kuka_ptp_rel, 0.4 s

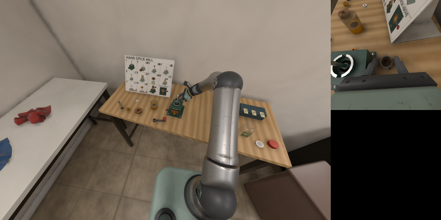R joints 4 54 6 82 54 51 60, 667 156 35, 10 69 -72, 99 -14 0, 50. Torso joints 550. Base. Head 9 51. Camera 8 161 696, 62 9 -78, 15 -99 0

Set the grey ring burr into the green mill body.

PTP_REL {A1 -0.04, A2 0.87, A3 0.21, A4 -0.23, A5 0.22, A6 -0.55, A7 -0.48}
